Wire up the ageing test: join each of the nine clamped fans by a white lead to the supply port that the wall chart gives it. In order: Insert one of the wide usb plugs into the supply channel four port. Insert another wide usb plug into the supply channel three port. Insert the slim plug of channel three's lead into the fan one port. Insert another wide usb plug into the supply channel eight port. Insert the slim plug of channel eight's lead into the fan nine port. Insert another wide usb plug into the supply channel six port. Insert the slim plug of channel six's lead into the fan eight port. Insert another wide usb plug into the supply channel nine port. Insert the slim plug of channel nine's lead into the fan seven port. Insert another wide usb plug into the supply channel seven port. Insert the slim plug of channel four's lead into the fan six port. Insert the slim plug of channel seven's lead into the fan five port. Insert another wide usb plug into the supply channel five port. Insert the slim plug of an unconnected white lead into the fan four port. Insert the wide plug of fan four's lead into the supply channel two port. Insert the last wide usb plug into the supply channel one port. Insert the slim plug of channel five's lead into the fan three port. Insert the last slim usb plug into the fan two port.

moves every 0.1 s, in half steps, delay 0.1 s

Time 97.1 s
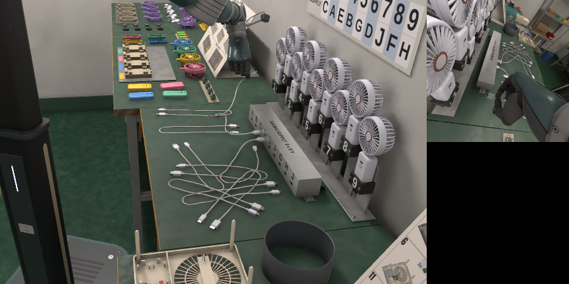C530 R534636594522597505497505400000t516538607i519551609m507545563r490544555l478542550e495564545

hold
hold
hold
hold
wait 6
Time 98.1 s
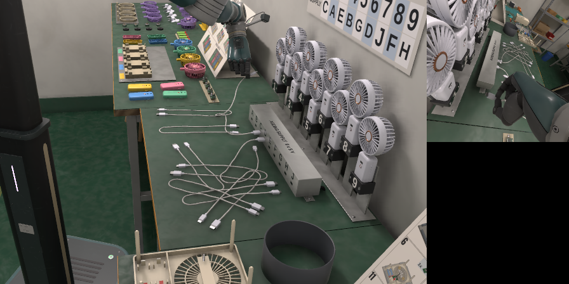C530 R534636594522597505497505400000t516538607i519551609m507545563r490544555l478542550e495564545

hold
hold
hold
hold
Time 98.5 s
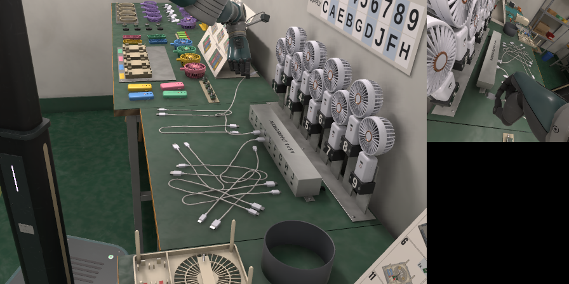C530 R534636594522597505497505400000t516538607i519551609m507545563r490544555l478542550e495564545

hold
hold
hold
hold
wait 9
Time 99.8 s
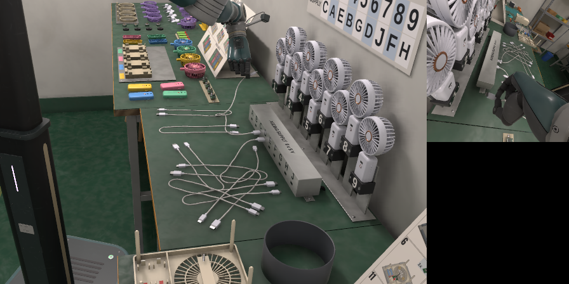C530 R534636594522597505497505400000t516538607i519551609m507545563r490544555l478542550e495564545

hold
hold
hold
hold
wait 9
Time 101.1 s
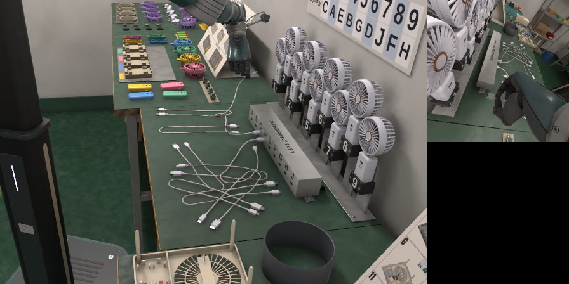C530 R534636594522597505497505400000t516538607i519551609m507545563r490544555l478542550e495564545

hold
hold
hold
hold
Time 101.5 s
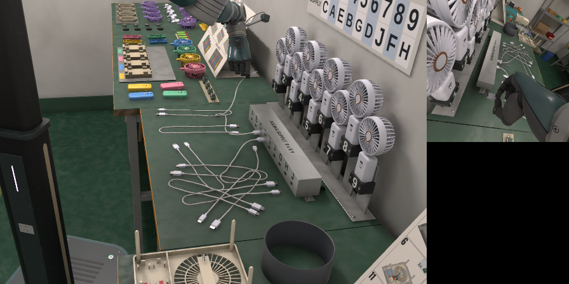C530 R534636594522597505497505400000t516538607i519551609m507545563r490544555l478542550e495564545

hold
hold
hold
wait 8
R510498501498500502500
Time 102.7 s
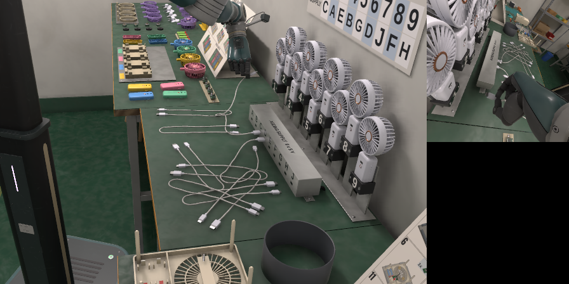C530 R534636594522597505497505400000t516538607i519551609m507545563r490544555l478542550e495564545

R526498502498502506500
R546498508497502508500
R557498511497500508500
R553496511499500508500t503508496i502493495
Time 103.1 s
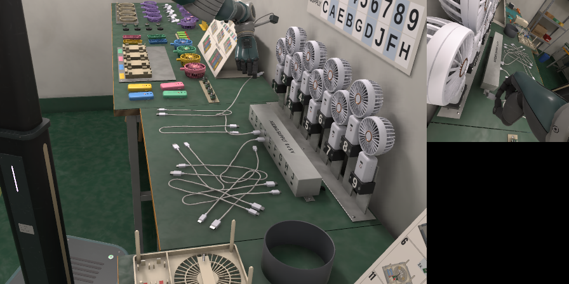C530 R541636596518598502496503400000t516538607i519551609m507545563r490544555l478542550e494564551

R540496507500500504500t503509495i502492494
R522496502t503511494i502491493
R510494499t503512493i502490492
R504496498t503508496i502493495
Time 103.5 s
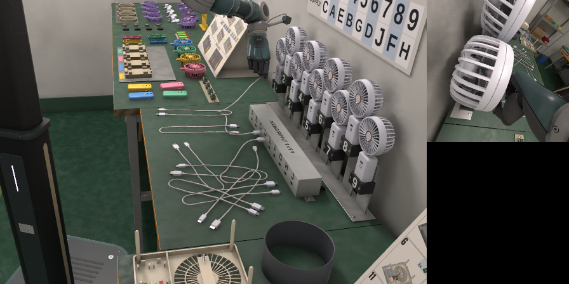C530 R549636597515599502496502400000t516538607i519551608m507545563r490544555l478542550e490561563

R502498498500500500500t502507496
R500498498
R500496498
R500496496
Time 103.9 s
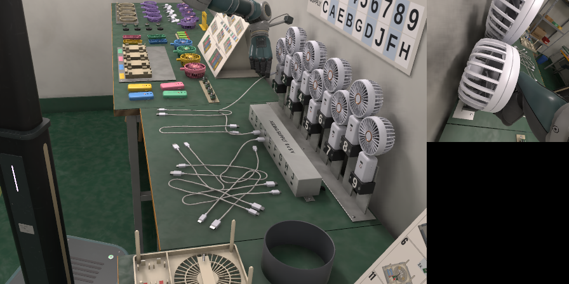C530 R551636598514599502496502400000t516538607i519551608m507545563r490544555l478542550e489560567

R500496498
hold
R498494498t503508496i502492495
R498492496t503510495i502491494
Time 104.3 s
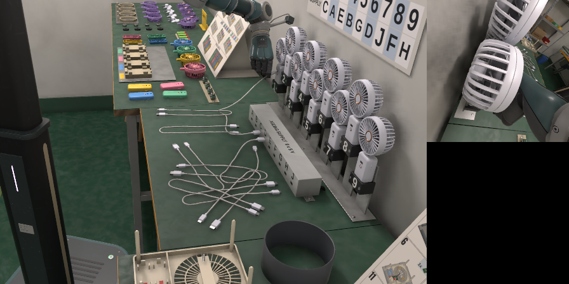C530 R551636598514599502496502400000t515538607i519551608m507545563r490544555l478542550e487559570

R498488498t503511494i502490493
R498486496t504512493i503489492
R498486496t504513492i503487491
R501484494t504514491i503487490
